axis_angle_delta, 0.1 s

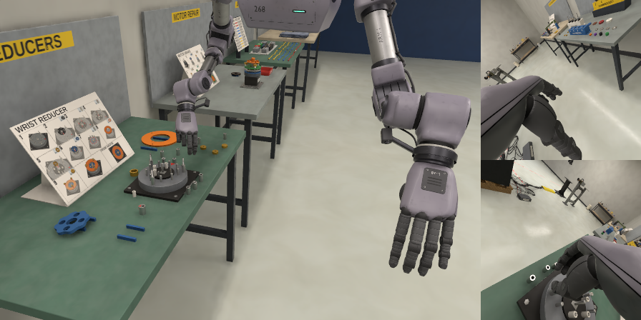R 158 -277 131, 3 0 -100, 82 57 3, 20, tips 14 29 124, 22 64 125, 5 64 125, -11 40 66, -27 38 60. L 593 425 300, 0 0 -100, -100 0 0, 96, tips 15 12 123, 26 -105 124, 5 -106 125, -16 -106 122, -40 -102 103. Base. Camera 1140 360 692, -81 -36 -46, -42 91 3

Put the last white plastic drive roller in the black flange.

right position: 0.4 -0.3 1.7; rotation: 0.00 0.00 -1.00 2.2; gripper: 2.0; thumb: 0.0 0.0 0.0; index: 0.0 0.0 0.0; middle: 0.0 0.0 0.0; ring: 0.0 0.0 0.0; little: 0.0 0.0 0.0
base: 0.0 0.0 0.0
